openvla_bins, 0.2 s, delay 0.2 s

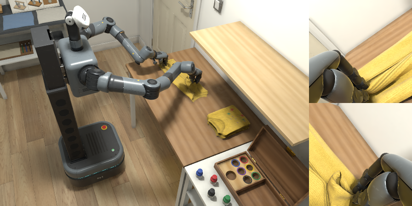R 265 -154 1888, 3 68 74, 65 -57 50, 0, tips 16 38 124, 24 52 125, 6 51 126, -13 48 121. L 74 -281 2018, 20 56 81, -79 58 -20, 0, tips 16 -37 124, 24 -51 125, 6 -50 125, -13 -48 121. Base. Camera 1300, 3 -69 -72

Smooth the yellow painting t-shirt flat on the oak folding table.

123 122 118 125 134 129 1 128 128 128 128 128 128 128 128 128 128 128 128 126 125 124 126 127 131 0 128 128 128 128 128 128 128 128 128 128 128 128 128 128 128
